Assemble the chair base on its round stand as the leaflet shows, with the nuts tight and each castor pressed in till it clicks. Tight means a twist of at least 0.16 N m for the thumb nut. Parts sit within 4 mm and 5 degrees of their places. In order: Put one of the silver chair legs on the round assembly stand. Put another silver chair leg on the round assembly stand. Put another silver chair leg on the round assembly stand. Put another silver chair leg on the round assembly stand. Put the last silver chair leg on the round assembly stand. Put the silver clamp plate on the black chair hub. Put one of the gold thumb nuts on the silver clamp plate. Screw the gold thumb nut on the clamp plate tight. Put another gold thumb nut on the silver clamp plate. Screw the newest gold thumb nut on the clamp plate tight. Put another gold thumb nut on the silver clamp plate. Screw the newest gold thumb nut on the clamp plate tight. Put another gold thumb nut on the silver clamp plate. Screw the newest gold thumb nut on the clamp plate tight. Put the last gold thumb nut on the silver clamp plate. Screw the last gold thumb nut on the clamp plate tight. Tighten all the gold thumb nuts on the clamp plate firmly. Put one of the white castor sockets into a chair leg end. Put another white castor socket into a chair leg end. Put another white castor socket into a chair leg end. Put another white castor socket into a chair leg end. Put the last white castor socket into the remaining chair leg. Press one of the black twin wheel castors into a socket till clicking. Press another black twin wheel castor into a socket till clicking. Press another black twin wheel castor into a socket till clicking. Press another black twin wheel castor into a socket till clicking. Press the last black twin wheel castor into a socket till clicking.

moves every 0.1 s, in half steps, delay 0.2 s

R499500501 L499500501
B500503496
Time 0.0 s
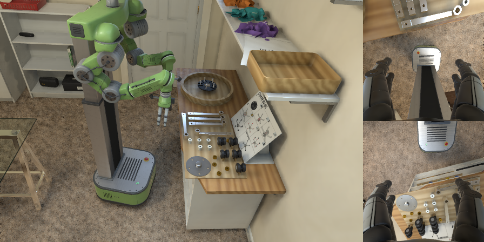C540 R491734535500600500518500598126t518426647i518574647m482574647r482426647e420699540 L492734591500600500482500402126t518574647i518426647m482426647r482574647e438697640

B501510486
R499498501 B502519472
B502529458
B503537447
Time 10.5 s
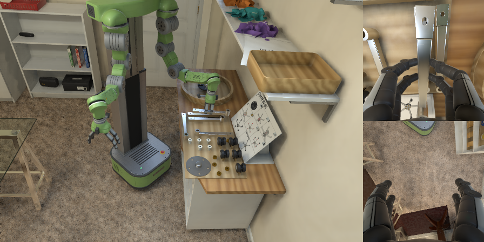C540 R413746491500600500598500480126t518426647i518574647m482574647r482426647e419703565 L568769604500600499509501600019t518517645i518483646m482484646r482517646e507721650

L537474611501522499500
L532474613503522500500
L531474614503522500500
L531472614501522499500
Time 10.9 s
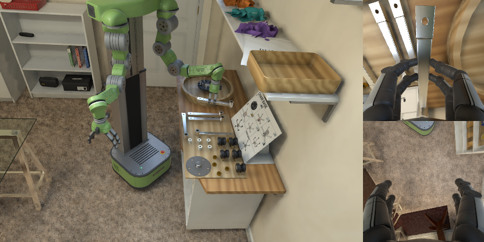C540 R413746491500600500598500480126t518426647i518574647m482574647r482426647e419703565 L576764628500600499525501597019t518517645i518483646m482484646r482517646e506719656

L530472616501522499500
L528472617501522499500
L525472617503520500500
L523472617503520500500
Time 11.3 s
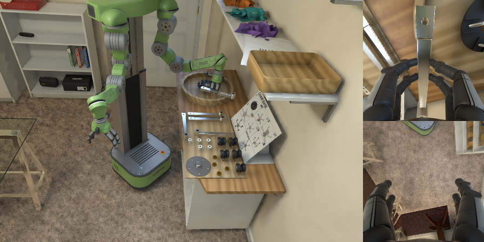C540 R413746491500600500598500480126t518426647i518574647m482574647r482426647e419703565 L583758652500600499540501591019t518517645i518483646m482484646r482517646e509715661

L520476614501520499500
L518478610501518499500
L515490590501516499500
L509508559501510499500
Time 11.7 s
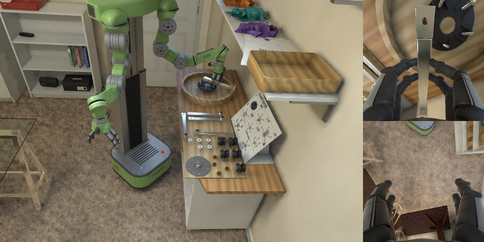C540 R413746491500600500598500480126t518426647i518574647m482574647r482426647e419703565 L588753680500600499555501584019t518517645i518483646m482484646r482517646e515710668

L503514531501506499500
L500506514
hold
hold
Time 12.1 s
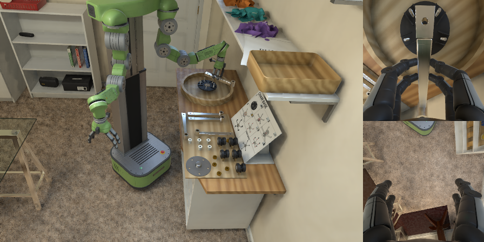C540 R413746491500600500598500480126t518426647i518574647m482574647r482426647e419703565 L590755688500600499560501580019t518517645i518483646m482484646r482517646e517710670

hold
hold
L499498501
L501500499
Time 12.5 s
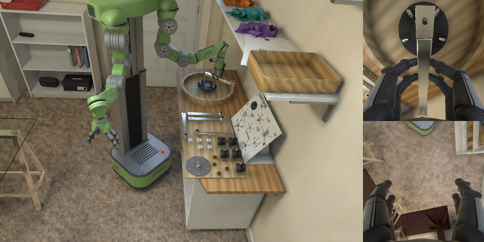C540 R413746491500600500598500480126t518426647i518574647m482574647r482426647e419703565 L590755688500600500559500580019t518517645i518483646m482484646r482517646e517710670

L514504491500498500500
L529512481
L546520470500496500500
L555524464501494499500
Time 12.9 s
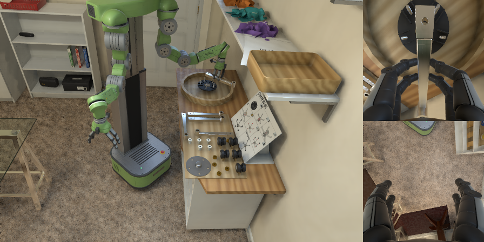C540 R413746491500600500598500480126t518426647i518574647m482574647r482426647e419703565 L593757686500600500559500581019t518517645i518483646m482484646r482517646e520711670

L549522467500496497500
L535516476
L518506487500498497500
L504498496
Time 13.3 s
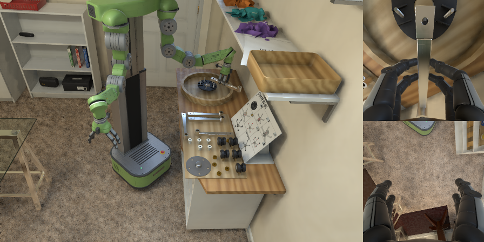C540 R413746491500600500598500480126t518426647i518574647m482574647r482426647e419703565 L604763679499600500556500583018t518517645i518483646m482484646r482517646e528711669

hold
L497496500499500499500
hold
Lt500463477i500552458r500449459
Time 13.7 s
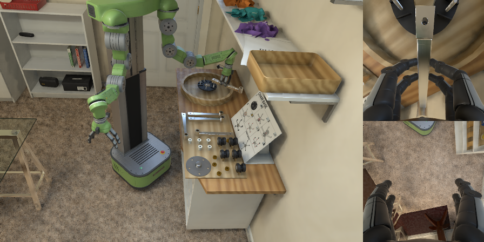C540 R413746491500600500598500480126t518426647i518574647m482574647r482426647e419703565 L605763679500600500556500583018t518517645i518483646m482484646r482517646e529711668

L499496501
hold
L496494501
L494494500
hold
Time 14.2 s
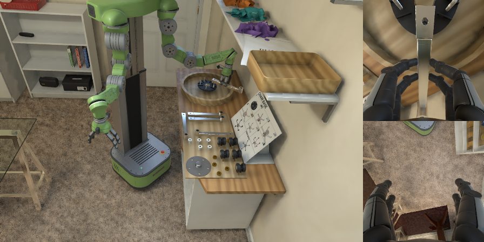C540 R413746491500600500598500480126t518426647i518574647m482574647r482426647e419703565 L605763679500600500556500583018t518517645i518483646m482484646r482517646e529711668

hold
hold
L499500499
L499504499
L497506500
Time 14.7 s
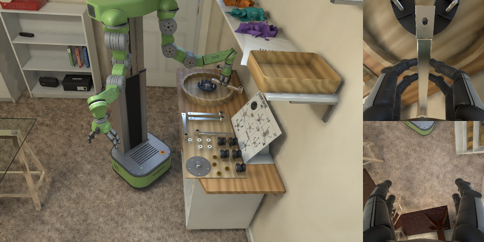C540 R413746491500600500598500480126t518426647i518574647m482574647r482426647e419703565 L605764678500600500556500583018t518517645i518483646m482484646r482517646e529711668

L497508500
L497512500
L499512501
L499506501499500499500
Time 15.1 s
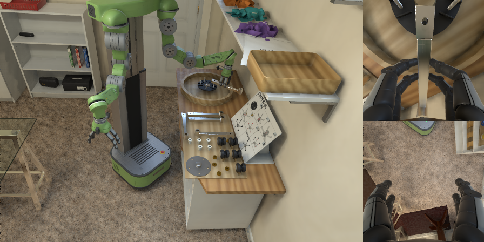C540 R413746491500600500598500480126t518426647i518574647m482574647r482426647e419703565 L605766678500600500556500583018t518517645i518483646m482484646r482517646e529712668

hold
L497496500
hold
hold
hold
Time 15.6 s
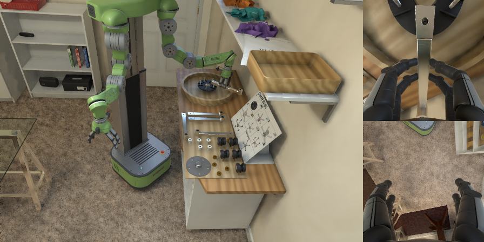C540 R413746491500600500598500480126t518426647i518574647m482574647r482426647e419703565 L605768678500600500556500583018t518517645i518483646m482484646r482517646e528712668

L499518501
L499538501
L497538500
L497528500
L497514500
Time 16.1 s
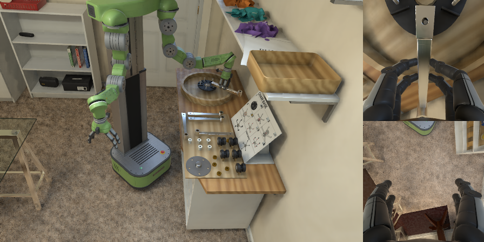C540 R413746491500600500598500480126t518426647i518574647m482574647r482426647e419703565 L605774678500600500556500583018t518517645i518483646m482484646r482517646e528714668

hold
hold
hold
L497500500t500471484i500544471m500542473r500457472
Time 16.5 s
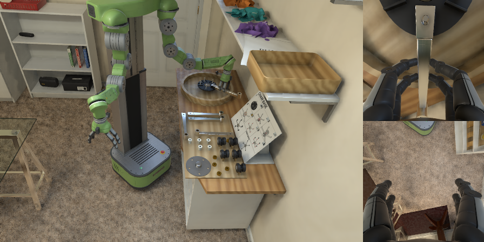C540 R413746491500600500598500480126t518426647i518574647m482574647r482426647e419703565 L605776678500600500556500583019t518517645i518483646m482484646r482517646e528715668

L496498501t500489496i500517494m500516494r500483494
Lt500501500i500500501m500500501r500500501
L497494500t500501500i500499500m500499500r500501500
L497474500t500501500i500499500m500499500r500501500
L493456496500498500500t500501499i500498499m500499499r500501499
L476456468501492501500t500504499i500494499m500494499r500505499
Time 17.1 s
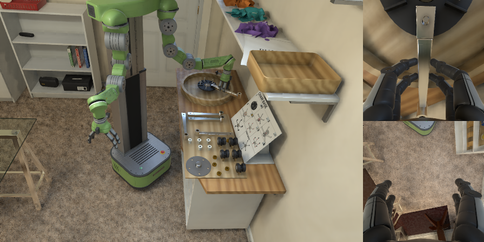C540 R413746491500600500598500480126t518426647i518574647m482574647r482426647e419703565 L604775678500600500556500583024t518521646i518481647m482481647r482520647e528714668

L455468434501486501500t500504501i500494500m500493500r500506500
L438482409500480500500t500504501
L430494398499476501500
L425500396499476501500i500498500
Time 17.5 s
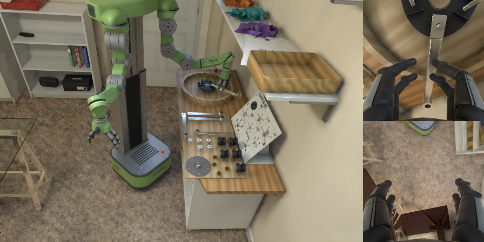C540 R413746491500600500598500480126t518426647i518574647m482574647r482426647e419703565 L596767666501600500547499588033t518524646i518476646m482476646r482524646e519716664

L425502396499474501500r500501500
L425502399499472501500
L424502398499472501500m500499500
L424500398497470503500
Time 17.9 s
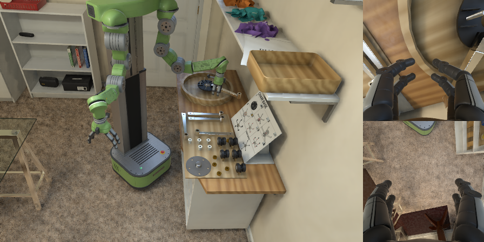C540 R413746491500600500598500480126t518426647i518574647m482574647r482426647e419703565 L582767646501600501532499595035t518525646i518474646m482475646r482525647e506720659

L425502399497468503500
L430508400499468501500
L438514409499470501500
L458530440499480501500
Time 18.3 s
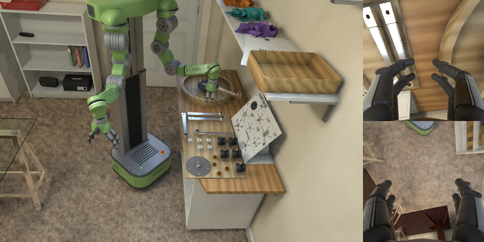C540 R413746491500600500598500480126t518426647i518574647m482574647r482426647e419703565 L566767623501600501509499600036t518525646i518474646m482474646r482526647e499723657

L478540471497490503500
L493528490496496501500
L499510499
hold
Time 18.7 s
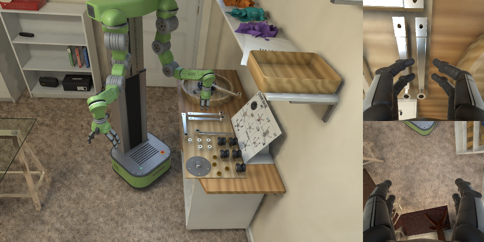C540 R413746491500600500598500480126t518426647i518574647m482574647r482426647e419703565 L559774612500600500496500600036t518525646i518474646m482474646r482526647e497725656

L497502503500500500500
hold
hold
hold
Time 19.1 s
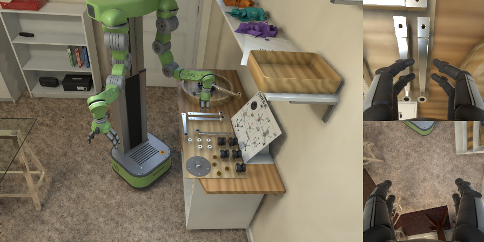C540 R413746491500600500598500480126t518426647i518574647m482574647r482426647e419703565 L558775612500600500496500600036t518525646i518474646m482474646r482526647e497725656

hold
hold
L503500503
hold
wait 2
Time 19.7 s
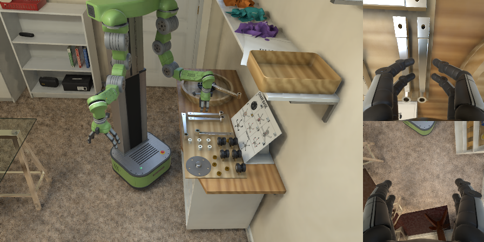C540 R413746491500600500598500480126t518426647i518574647m482574647r482426647e419703565 L559775612500600500496500600036t518525646i518474646m482474646r482526647e497725656

L497516503r500499500
L499536504t500492498i500512497m500512497r500487496
L500544503t500499500i500501500m500501500r500498500
L500544503t500494499i500509498m500509498r500491498
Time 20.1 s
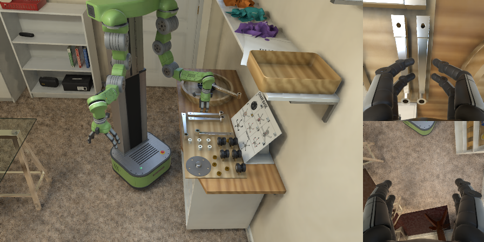C540 R413746491500600500598500480126t518426647i518574647m482574647r482426647e419703565 L559779612500600500496500600033t518524646i518475646m482476646r482523646e497726657

L497538503t500502502i500497502m500496502r500505502
L499526501t500502501
L499518504i500495502
hold
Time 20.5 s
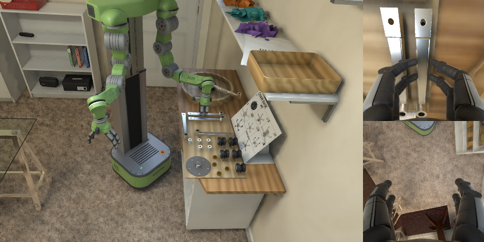C540 R413746491500600500598500480126t518426647i518574647m482574647r482426647e419703565 L559787612500600500496500600028t518522646i518478646m482478646r482521646e496727657

Li500499500
hold
L499498501t500498500i500503500m500503500r500497500
Lt500495500i500505500m500506500r500495500
Lr500495500
Lt500495500i500505500m500502500r500495500
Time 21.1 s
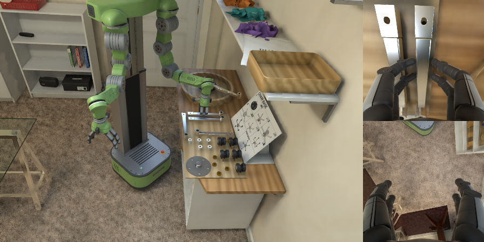C540 R413746491500600500598500480126t518426647i518574647m482574647r482426647e419703565 L559787612500600500496500600030t518523646i518477647m482477647r482522647e496728657

Lt500495500i500499500m500500499r500495500
Lt500485494i500522491m500523490r500479491
Lt500471484i500542475m500543474r500460475
Lt500463475i500553460m500553459r500451461
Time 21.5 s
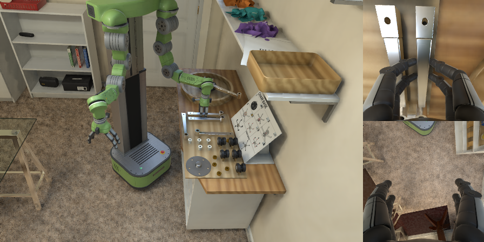C540 R413746491500600500598500480126t518426647i518574647m482574647r482426647e419703565 L559788612500600500496500600021t518517646i518480646m482481646r482516646e496728657

Lt500465477i500551462m500551461r500453463
Lm500551462r500453464
Lt500465477i500551461m500551461r500453463
Lt500464476i500552460m500552460r500452462
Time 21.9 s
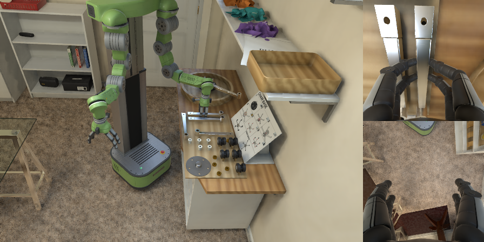C540 R413746491500600500598500480126t518426647i518574647m482574647r482426647e419703565 L559788612500600500496500600019t518516645i518481646m482482646r482515645e496728657

L499492501
L499472501
L500446503
L501412504499498499500
L503392511500494500500
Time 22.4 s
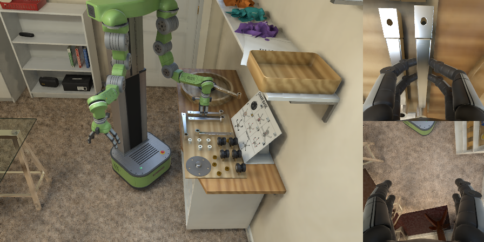C540 R413746491500600500598500480126t518426647i518574647m482574647r482426647e419703565 L559782612500600500496500600019t518516645i518481646m482482646r482515645e496727657

L517402542500478500500
L535428579500462500500
L544460604501450501500
L545482617501444501500
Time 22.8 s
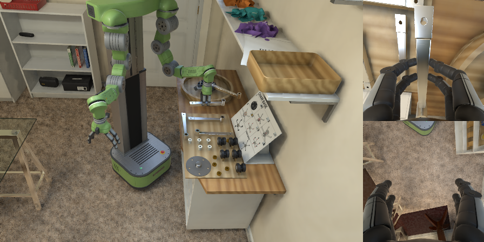C540 R413746491500600500598500480126t518426647i518574647m482574647r482426647e419703565 L562763621500600499481501598019t518516645i518481646m482482646r482515645e498723658

L542492623501440501500
L537494625503440500500
L527496627501442499500
L520494628501442499500
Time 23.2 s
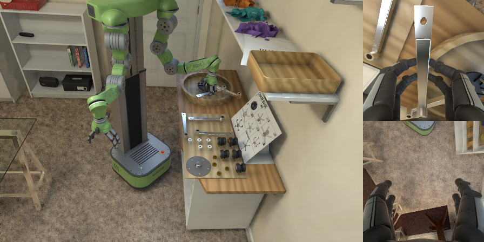C540 R413746491500600500598500480126t518426647i518574647m482574647r482426647e419703565 L571760647499600499442500581019t518516645i518481646m482482646r482515645e500722661

L511494629503442500500
L504494630503442500500
L499494630503442500500
L493494630503444500500
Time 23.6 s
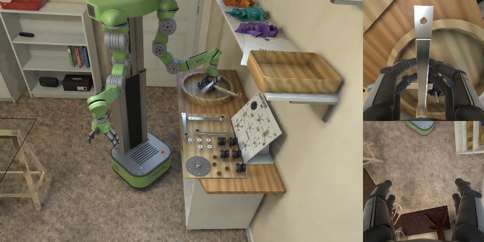C540 R413746491500600500598500480126t518426647i518574647m482574647r482426647e419703565 L574760674500600499413500549019t518516645i518481646m482482646r482515645e502722665

L486494629503446500500
L479494628503446500500i500552459m500552459
L469494626503446500500
L462494625503448500500
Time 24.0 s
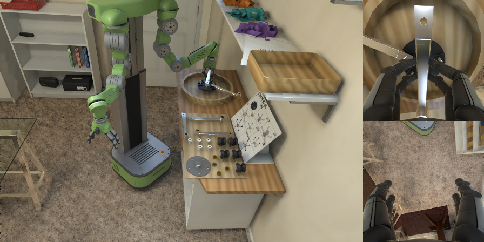C540 R413746491500600500598500480126t518426647i518574647m482574647r482426647e419703565 L572759702500600499401500510018t518516645i518481646m482482646r482515645e506721671

L458496618503452500500e505490535
L460502607503456500500
L471512578503468500500
L481522548503480500500
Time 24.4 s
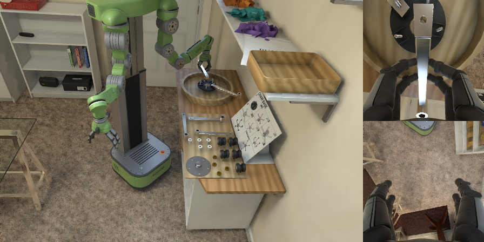C540 R413746491500600500598500480126t518426647i518574647m482574647r482426647e419702565 L564760726500600499403500474018t518515645i518481646m482482646r482515645e508720680

L490514524503490500500
L496504507
hold
L497496500
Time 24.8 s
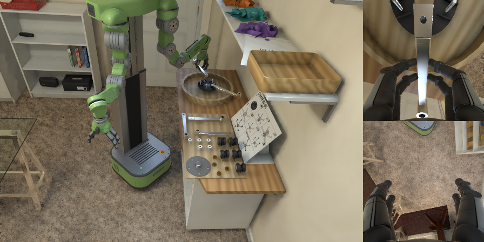C540 R413746491500600500598500480126t518426647i518574647m482574647r482426647e419702565 L562763733500600499406500465018t518515645i518481646m482482646r482515645e508721682

hold
hold
hold
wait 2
L497498497
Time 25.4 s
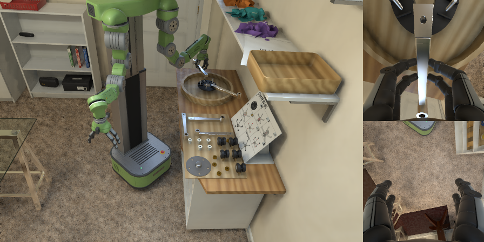C540 R413746491500600500598500480126t518426647i518574647m482574647r482426647e419702565 L561763733500600500406500465018t518515645i518481646m482482646r482515645e508721682

hold
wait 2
L497500503501502499500
L497502503
L497506503500502500500
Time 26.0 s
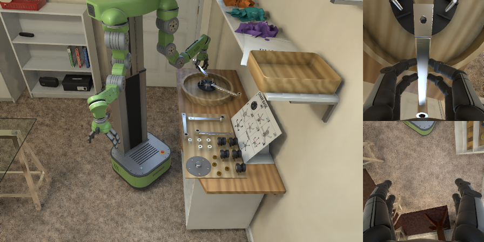C540 R413746491500600500598500480126t518426647i518574647m482574647r482426647e419702565 L561764733500600500406500466018t518515645i518481646m482482646r482515645e508721682

L499508501
L499512501
L499514499
L497508500
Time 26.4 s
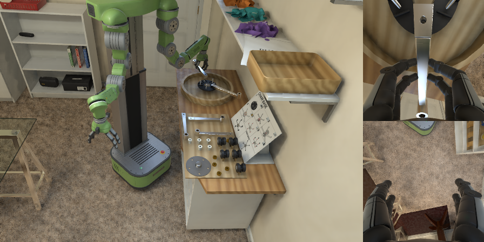C540 R413746491500600500598500480126t518426647i518574647m482574647r482426647e419702565 L561766733500600500406500467018t518515645i518481646m482482646r482515645e507722682

hold
hold
L499496499
L499500499
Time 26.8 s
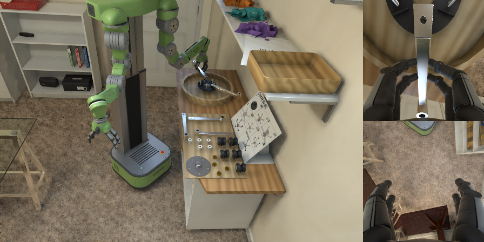C540 R413746491500600500598500480126t518426647i518574647m482574647r482426647e419702565 L561768733500600500406500467018t518515645i518481646m482482646r482515645e507723681

L499518499i500553458m500552460
L500536500
L499538501
L497530500
L499514499
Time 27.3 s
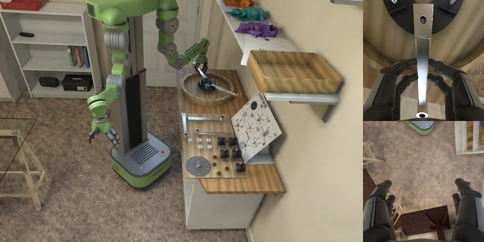C540 R413746491500600500598500480126t518426647i518574647m482574647r482426647e419702565 L561774733500600500406500467018t518515645i518481646m482482646r482515645e507724681

hold
L497502500
hold
L497502500t500472484i500544472m500543474r500460475
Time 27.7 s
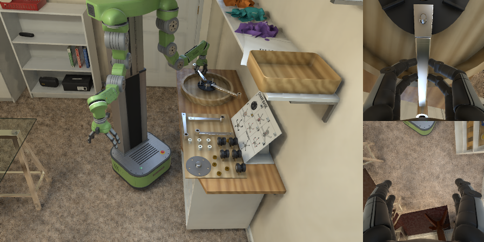C540 R413746491500600500598500480126t518426647i518574647m482574647r482426647e419702565 L561776733500600501406500467018t518515645i518481646m482482646r482515645e506724680

Lt500490496i500518494m500517494r500484494
Lt500501500i500500501m500500501r500500501
L497500500t500501500i500499500m500499500r500501500
L497496500t500501500i500499500m500499500r500501500
L497478500t500501499i500499499m500499499r500501499
L501454496500502500500t500506500i500496499m500496499r500506500
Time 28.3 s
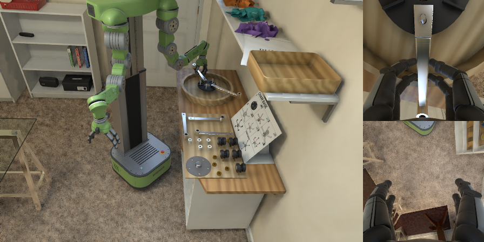C540 R413746491500600500598500480126t518426647i518574647m482574647r482426647e419702565 L561776733500600501406501467024t518518646i518478647m482479647r482517646e506724680

L508440474500510500500t500507500i500495499m500495499r500508500
L516440446500520500500t500506501i500497500m500495500
L526464413499532501500
L534488391499542501500m500499501r500502501
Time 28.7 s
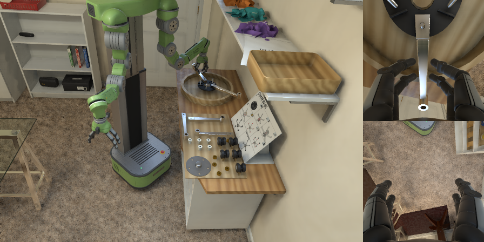C540 R413746491500600500598500480126t518426647i518574647m482574647r482426647e419702565 L562766729501600501404501472033t518524646i518475646m482476646r482523646e506723679

L535498381499546501500
L533500381497546500500
L528500379497546500500
L521500378499548499500
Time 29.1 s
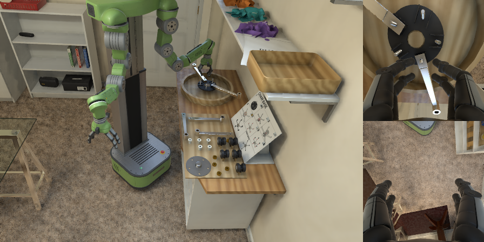C540 R413746491500600500598500480126t518426647i518574647m482574647r482426647e419702565 L570763706500600501400500502035t518525646i518474646m482474646r482526647e504723671

L514500377499550499500
L508500377497550500500
L504500375497550500500
L499500376497550500500
